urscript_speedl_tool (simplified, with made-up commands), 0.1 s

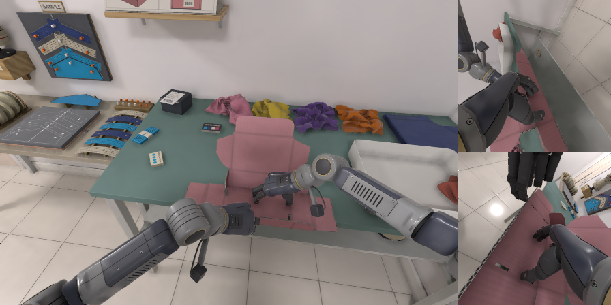R 140 603 438, 2 98 22, -99 -2 16, 84, tips 15 -3 124, 23 97 125, 6 96 125, -9 40 66, -21 39 60. L 20 568 341, -6 80 60, -100 -9 2, 43, tips 15 -17 125, 23 -76 125, 6 -75 125, -10 -40 66, -22 -39 60. Base. Head 8 42. Camera 1420, 0 67 74, 100 0 0

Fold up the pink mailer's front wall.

right: speedl(in_tool([0.000, 0.000, 0.000, 0.00, 0.00, 0.00]), a=5)
right: rq_move(71)
right: set_thumb([0.000, 0.000, 0.000])
right: set_index([0.000, 0.000, 0.000])
right: set_middle([0.000, 0.000, 0.000])
right: set_ring([0.000, 0.000, 0.000])
right: set_little([0.000, 0.000, 0.000])
left: speedl(in_tool([-0.097, -0.006, 0.063, 0.24, 0.38, 0.02]), a=5)
left: rq_move(142)
left: set_thumb([0.000, 0.000, 0.000])
left: set_index([0.000, 0.000, 0.000])
left: set_middle([0.000, 0.000, 0.000])
left: set_ring([0.000, 0.000, 0.000])
left: set_little([0.000, 0.000, 0.000])
set_base([0.000, 0.000, 0.00])
set_head([0.00, 0.00])
